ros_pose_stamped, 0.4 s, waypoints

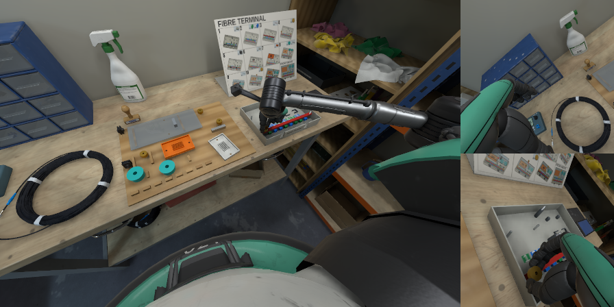R 445 -273 956, 0 1 -100, 70 -71 -1, 19, tips 15 29 124, 23 62 126, 7 65 126, -10 41 57, -22 42 52. L 362 379 1301, 0 -1 -100, -99 -16 0, 96, tips 15 12 123, 21 -106 124, 4 -106 125, -13 -107 122, -28 -104 102. Base. Head -18 52. Camera 96 -22 1364, 54 -19 -82, -30 -95 2
right_pose: {position: {x: 0.4449, y: -0.2726, z: 0.9559}, orientation: {x: -0.926, y: -0.378, z: -0.002, w: 0.007}}
right_gripper: {position: 0.0192}
right_thumb: {thumb_x: 0.0146, thumb_y: 0.0293, thumb_z: 0.1239}
right_index: {index_x: 0.0235, index_y: 0.0620, index_z: 0.1255}
right_middle: {middle_x: 0.0069, middle_y: 0.0651, middle_z: 0.1258}
right_ring: {ring_x: -0.0096, ring_y: 0.0412, ring_z: 0.0572}
right_little: {little_x: -0.0221, little_y: 0.0416, little_z: 0.0518}
left_pose: {position: {x: 0.3621, y: 0.3788, z: 1.3008}, orientation: {x: 0.763, y: -0.647, z: 0.002, w: 0.002}}
left_gripper: {position: 0.0960}
left_thumb: {thumb_x: 0.0151, thumb_y: 0.0120, thumb_z: 0.1231}
left_index: {index_x: 0.0211, index_y: -0.1057, index_z: 0.1242}
left_middle: {middle_x: 0.0040, middle_y: -0.1062, middle_z: 0.1253}
left_ring: {ring_x: -0.0125, ring_y: -0.1069, ring_z: 0.1215}
left_little: {little_x: -0.0281, little_y: -0.1044, little_z: 0.1022}
base: {forward: 0.0000, left: 0.0000, turn_left: 0.000}
head: {pan: -0.307, tilt: 0.906}

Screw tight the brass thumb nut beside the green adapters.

right_pose: {position: {x: 0.4413, y: -0.2728, z: 0.9576}, orientation: {x: -0.708, y: -0.706, z: 0.000, w: 0.009}}
right_gripper: {position: 0.0275}
right_thumb: {thumb_x: 0.0140, thumb_y: 0.0246, thumb_z: 0.1235}
right_index: {index_x: 0.0235, index_y: 0.0680, index_z: 0.1252}
right_middle: {middle_x: 0.0068, middle_y: 0.0702, middle_z: 0.1255}
right_ring: {ring_x: -0.0097, ring_y: 0.0410, ring_z: 0.0574}
right_little: {little_x: -0.0214, little_y: 0.0411, little_z: 0.0518}
left_pose: {position: {x: 0.3610, y: 0.3779, z: 1.3015}, orientation: {x: 0.763, y: -0.647, z: 0.003, w: 0.002}}
